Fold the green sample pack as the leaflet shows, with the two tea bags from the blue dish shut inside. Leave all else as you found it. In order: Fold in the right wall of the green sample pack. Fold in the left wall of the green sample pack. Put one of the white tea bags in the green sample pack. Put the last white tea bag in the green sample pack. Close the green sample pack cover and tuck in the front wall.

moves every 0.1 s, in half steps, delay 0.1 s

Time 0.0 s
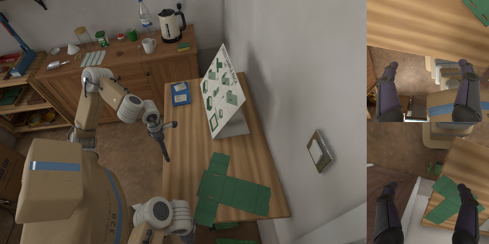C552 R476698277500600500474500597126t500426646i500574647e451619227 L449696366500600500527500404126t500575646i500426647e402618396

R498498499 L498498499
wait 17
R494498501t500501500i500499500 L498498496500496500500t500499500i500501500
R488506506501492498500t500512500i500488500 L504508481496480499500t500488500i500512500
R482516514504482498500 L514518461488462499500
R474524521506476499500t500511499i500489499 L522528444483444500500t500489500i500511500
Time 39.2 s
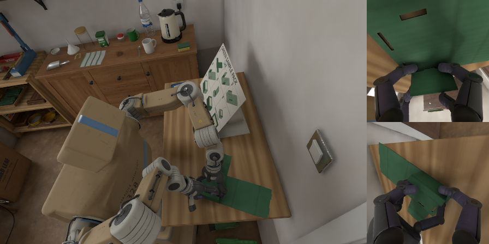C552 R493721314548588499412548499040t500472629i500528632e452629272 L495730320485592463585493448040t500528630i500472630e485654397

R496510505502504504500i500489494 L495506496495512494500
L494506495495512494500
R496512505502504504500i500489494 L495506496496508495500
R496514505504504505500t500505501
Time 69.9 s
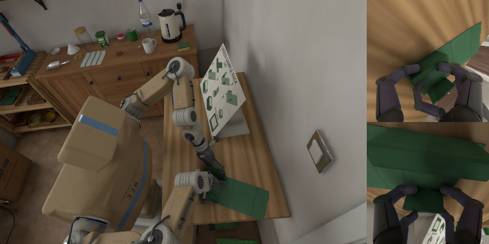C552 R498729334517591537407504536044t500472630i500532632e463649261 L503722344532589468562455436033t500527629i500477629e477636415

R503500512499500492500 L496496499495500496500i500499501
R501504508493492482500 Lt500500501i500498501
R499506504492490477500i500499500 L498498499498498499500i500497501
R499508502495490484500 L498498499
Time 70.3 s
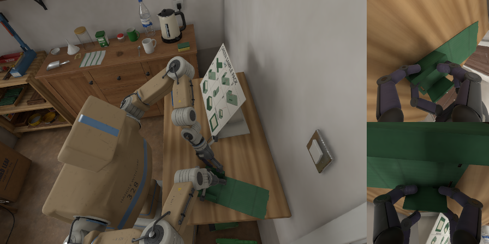C552 R500729337522591535408508538041t500472630i500528630e463649264 L503722343533588465561452437030t500525629i500478629e477637416

R498510499 Lt500501501
R500510497498496499500 Li500498501
hold
Ri500501503 Lt500502501i500498501
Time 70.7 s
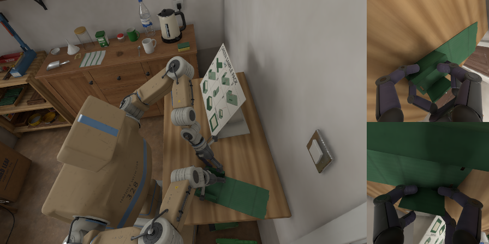C552 R500730338527590535407515533039t500472630i500527628e463649265 L503722344534587465561451438033t500525629i500476630e477637416

Ri500502504
L498500499t500502501
R501508496499498502500i500502505 L496500499500496500500t500502501i500499500
R501508496499496502500 L493500500500494500500
R500508497499494502500i500502505
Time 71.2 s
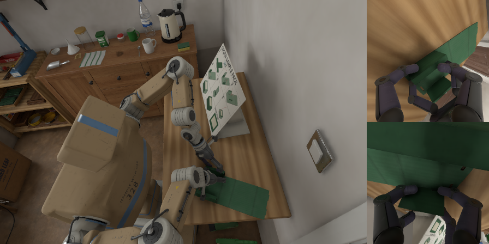C552 R500730338525590535406514532039t500472630i500527629e463649265 L503722344534587466562451438036t500527629i500474631e477637416

R500508497499494502500i500503505 Lt500500501
R501508498499492502500
R501508498499492502500 L496500499
R501510498499494502500 Lt500499501
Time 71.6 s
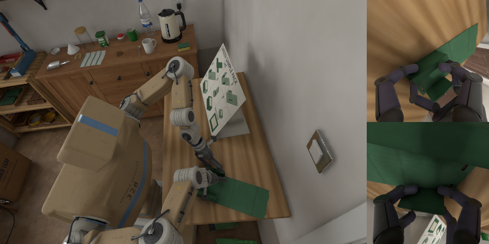C552 R500730338521591536405511528039t500472630i500527630e463649265 L502722344535587466563451439038t500528630i500474631e477637416

R501510498502494501500i500504504
hold
Lt500498500
Lt500498500
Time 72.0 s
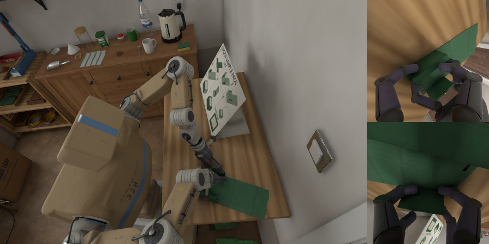C552 R500730338518591538403509524039t500472630i500528630e463650264 L502722344535587466563451440038t500529631i500474631e477636416

Lt500497500
R498510499498498499500i500504504
R498510499497496500500t500499501
R500510500497494500500
R500510500498494499500 Lt500497500
R500508500498494499500i500504505
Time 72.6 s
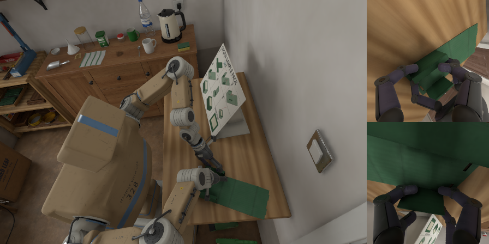C552 R500730338517591537403509522039t500472630i500528630e463650265 L502722344535587466563451440038t500528630i500474631e477636416

R500508500498492499500t500499500 L497502500500502500500
R500508500500492500500i500505505
hold
hold
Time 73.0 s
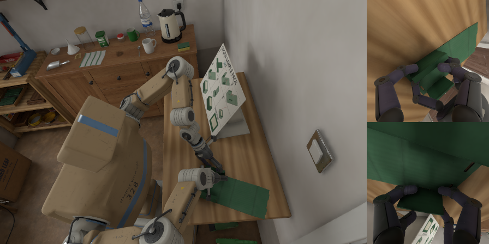C552 R500730338515591538402508517040t500471630i500527630e463650265 L502722344535587465562451439037t500527630i500473631e477637417

Lt500498500
hold
R498510499498500499500 Lt500498499
R498510496498506499500 L497502498502500501500
R498508496500512500500 L497502498502498501500
R496508495502514501500t500501500i500506505 Lt500499500
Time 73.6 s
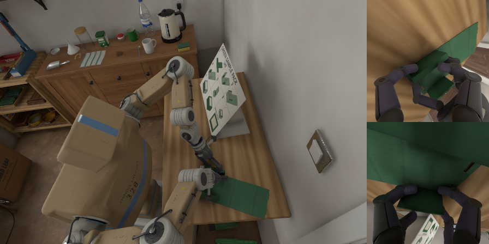C552 R500730338515591538402508519040t500471630i500527630e463650265 L502722344535587466562451439037t500527630i500473631e477637416

R496508495502514501500 L497504498
R496506495500514500500 L497508498503498502500
R496506495500512500500 L496512499
R497506498500508500500
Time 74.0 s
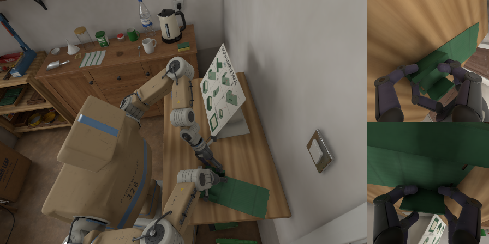C552 R500730338518591537405507529039t500472630i500527631e463650264 L502722344535588467563452439037t500527629i500474630e477637415

R497506498
Ri500506504 Lt500498502
hold
Ri500506503 Lt500498503
L497504500502506501500
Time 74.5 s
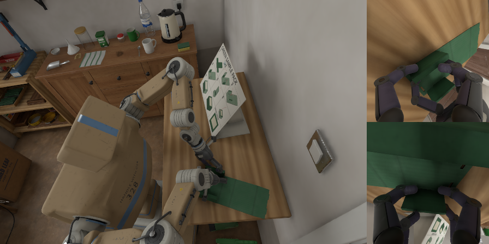C552 R500730337519591537406506532039t500472630i500528631e463650264 L502723344535588467564452439037t500527629i500474630e477637415

L498500503500512500500
Ri500506503 L498494506500512500500
Ri500506503 L498486506502510501500
L499480504500510500500
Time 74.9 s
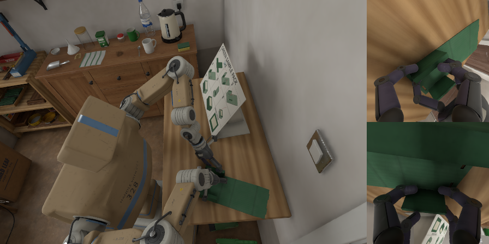C552 R500730337519591537406506532040t500472630i500528631e463650264 L502722344533588465560452436037t500527631i500473631e477637418

Ri500506503 L499476504498510499500t500500499
L499484504t500501499
hold
Lt500501499
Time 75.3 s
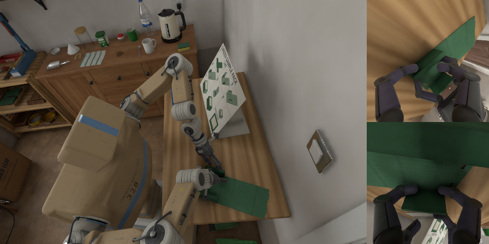C552 R500730337519591537406506532040t500472630i500528631e463650264 L502719346531587462555451432036t500526631i500473631e476636422

L497498498
L497496498500502500500
R495498496 L497492500500508497500t500497499i500505498
R495490496 L499486504498516496500t500498500i500503500
R495484496i500505502 L499484504496520495500t500496499i500506498
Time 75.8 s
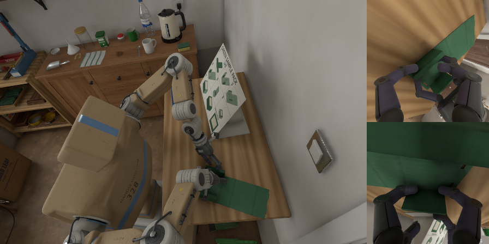C552 R500730337519591537406506532041t500472630i500529631e463650264 L502718346530587462553451431036t500526630i500474630e475637423

R495476496500500500500i500501500 L499482504496520495500t500501501i500500501
R492454487500504503500i500496498 L496480505497518498500t500497499i500505498
R489436474501506506500i500495497e482460477 L496476502498516503500t500501501i500498501
R483432462504508508500 L498476499498506509500
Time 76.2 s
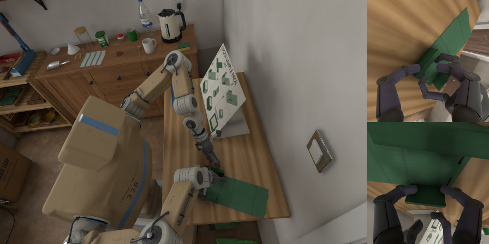C552 R499724336519591537406506533044t500472630i500532633e462647262 L503715347527585455542448426030t500524630i500478630e474638429

R481436456504508508500 L499478494500498513500e496488492
R478454456505506506500i500499500 L499482492502490517500
R478474463506502502500i500499500 L496488492504486518500
R478484466507500500500 L496488492505486516500
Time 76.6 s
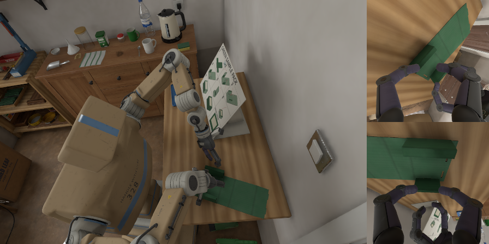C552 R496712328516591539408500539040t500472630i500529631e457639253 L502711346519587455546452426031t500524630i500476630e473636429

R477484468507502500500 L496488492505486516500
R472486461508502499500 L497490490506482519500
R465488456511500496500 L496490489509476522500
R462488457511500496500 L497490488510474523500
